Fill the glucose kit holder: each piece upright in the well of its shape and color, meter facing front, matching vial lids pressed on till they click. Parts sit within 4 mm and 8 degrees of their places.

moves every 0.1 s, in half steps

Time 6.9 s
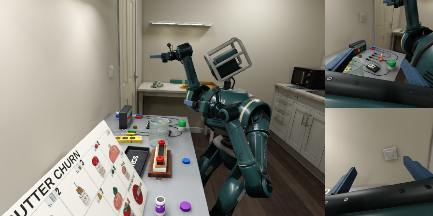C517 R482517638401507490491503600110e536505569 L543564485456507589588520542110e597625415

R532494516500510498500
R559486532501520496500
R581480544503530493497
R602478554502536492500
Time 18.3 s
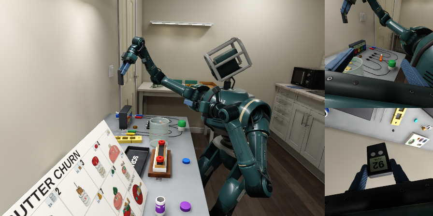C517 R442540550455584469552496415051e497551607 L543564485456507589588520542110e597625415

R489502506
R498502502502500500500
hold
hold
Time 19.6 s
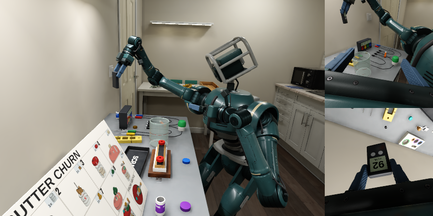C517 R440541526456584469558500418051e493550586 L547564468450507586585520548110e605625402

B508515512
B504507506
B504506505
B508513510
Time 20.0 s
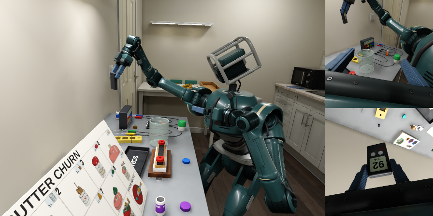C517 R440541517456584468560500420051e492550578 L548564462448507585584520550110e609625396

B513522518
B516527522
B517528522
B514523518
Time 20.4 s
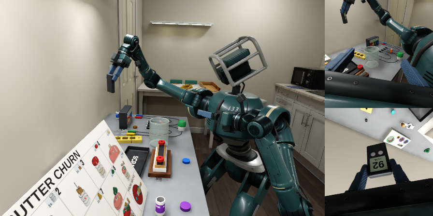C517 R440541495458584465564500423051e488550560 L551564446443507582581520555110e615625385

B509515512
B504507506
B505507506
B511513512
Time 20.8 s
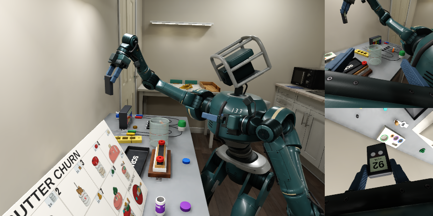C517 R440541486459584464566500425051e487550551 L553564440441507580580520557110e619625380

B517522519
B520527523
B519527522
B516521518
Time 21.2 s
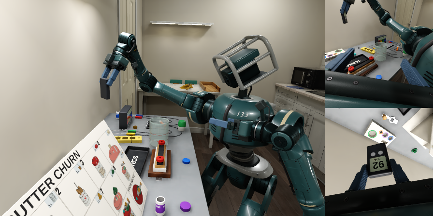C517 R441541463461584462571501429051e484550531 L557564424436507576576520562110e626625369

B509512511
B505506506
B508508508
B515516516
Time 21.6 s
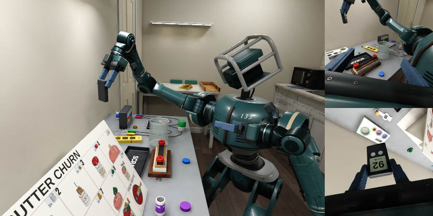C517 R442541454462584460573500431051e482550522 L558564418434507575574520564110e629625364

B521524523
B523527524
B521524521
B514515514
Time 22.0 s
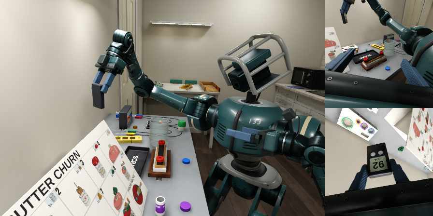C517 R444541429465584459577501436051e480550501 L563564400429507570570520569110e637625352

hold
hold
hold
hold
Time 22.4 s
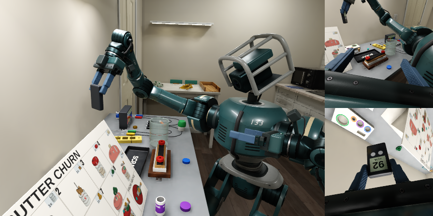C517 R444541426466584458578500437051e480550498 L563564399428507569569520569110e638625351

hold
hold
R490506500500506500500
R478514500502512500500
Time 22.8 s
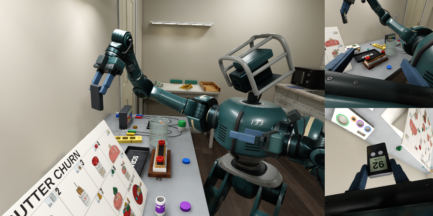C517 R444541426465584459577500436051e480550498 L563564399428507569569520569110e638625351

R458530498502522502500
R438544494502530502500
R424564492504538501500
R421576489504544501500
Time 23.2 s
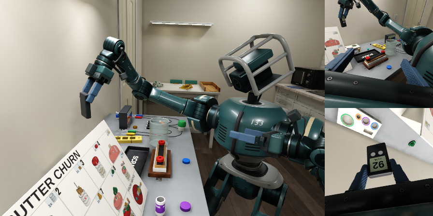C517 R432550425457585468562502421051e478552495 L563564399428507569569520569110e638625351

R425586486502546500500
R431592487500546500500
R441596487498546500500
R449600488498546502500
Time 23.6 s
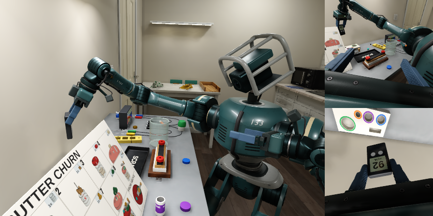C517 R417569422449585485532503405051e477558489 L563564398428507569569520569110e638625351

R460602488498546502500
R465600489498544502500
R473590491498536502500
R483574493498526502500
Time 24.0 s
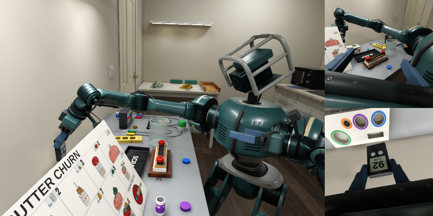C517 R409590420446584500502501400051e476565482 L563564398428507569569520569110e638625351

R491548494498516502500
R496524499
R498508500500502500500
hold
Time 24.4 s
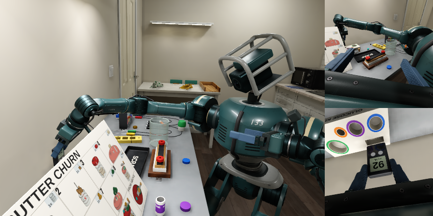C517 R408597419446584503494500400051e475568480 L563564399428507569569520569110e638625351

hold
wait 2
R502502500
R502506502
R502510502
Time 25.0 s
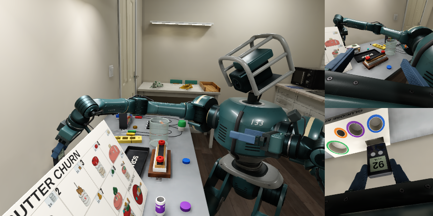C517 R408598419446584504494500400051e475568481 L563564398428507569569520569110e638625351

R500510502
R502510502
R502508502500498500500
R500508502
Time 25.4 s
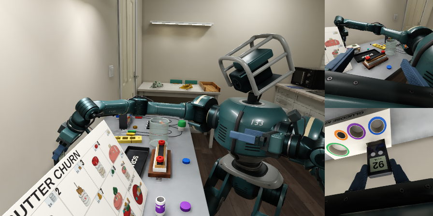C517 R408600419446584503495500400051e475569482 L563564398428507569569520569110e638625351

R500508500
R500510500
R500510500
R500512500
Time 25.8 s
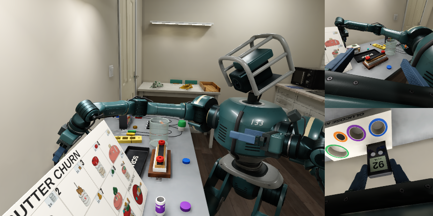C517 R408602420446584503495500400051e475570482 L563564398428507569569520569110e638625351

R500512500
R500512500
R500512500
R500512500
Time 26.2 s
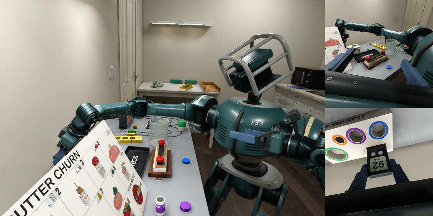C517 R408605419446584503495500400051e475571483 L563564399428507569569520569110e638625351

R500510500
R500510500
R502510500
R500512500
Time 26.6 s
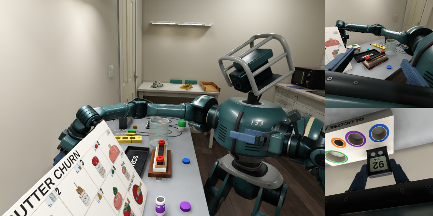C517 R408607419446584503495500400051e475572483 L563564398428507569569520569110e638625351

R500512500
hold
hold
R500502500500500498510
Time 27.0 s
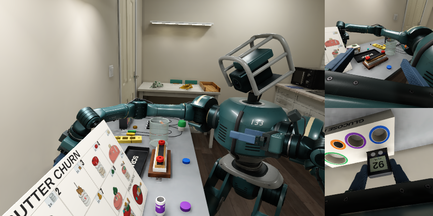C517 R408608419445584503495500400051e475573483 L563564399428507569569520569110e638625351

R500502500500500498508
R500498500
hold
R500492500
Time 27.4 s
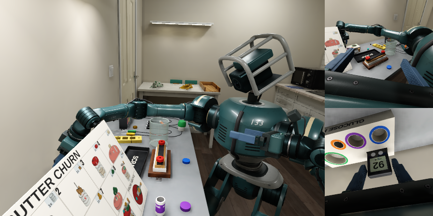C517 R408608419446584503495501400059e475573483 L563564399428507569569520569110e638625351

R500484500
R500466500
R500448500498502500500
R501428504492508500500
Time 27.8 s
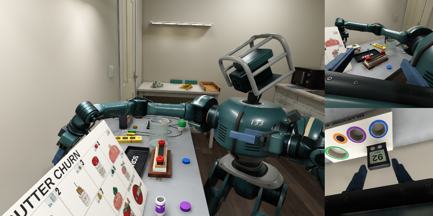C517 R408602420446584503495500400059e475570482 L563564398428507569569520569110e638625351

R500412510485514503500
R503396517475522503500
R504388521467530504500
R508388522459536502500
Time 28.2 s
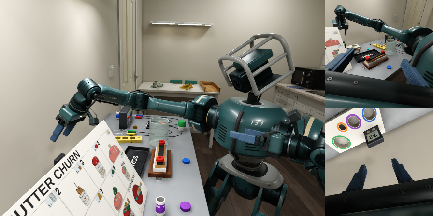C517 R409581423444583497480483404059e476562484 L563564398428507569569520569110e638625351

R512394523455540502500
R517402519453540499500
R520410514451538499500
R525422509452538497500
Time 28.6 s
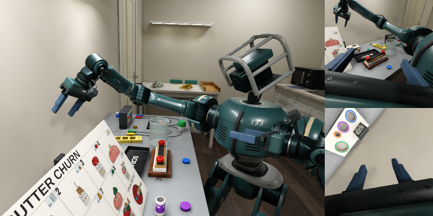C517 R412560427442580485454453424059e477557489 L563564398428507570569520569110e638625351

R529430508452538495500
R532440504451536491500
R533448500451536489500
R535456499452536487500
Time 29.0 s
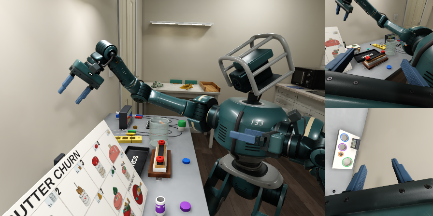C517 R419546428441576473435435460059e478554493 L563564399428507570569520569110e638625351

R538462495450534486500
R540470495450532484500
R538478495451532480500
R538482493451532478500
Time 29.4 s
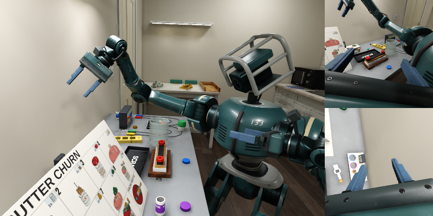C517 R427539427441571461423437501059e477556496 L563564399428507570569520569110e638625351

R540486491450530476500
R540492491450530474500
R538496493452528473500
R536498493453526471500
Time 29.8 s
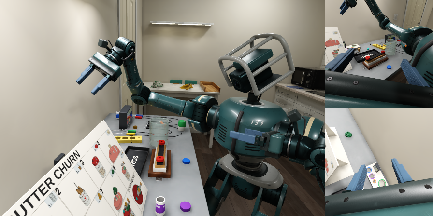C517 R435537425444565449417459538059e477560501 L563564399428507569569520569110e638625351

R534502494453526469500
R529504495459524470500
R525504497464518473500
R517504497475512481500
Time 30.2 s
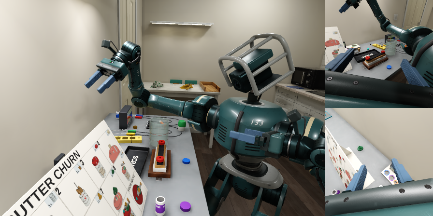C517 R442538424447559438420491560059e477564505 L563564398428507569569520569110e638625351

R508504500484508487500
R504500499
hold
hold
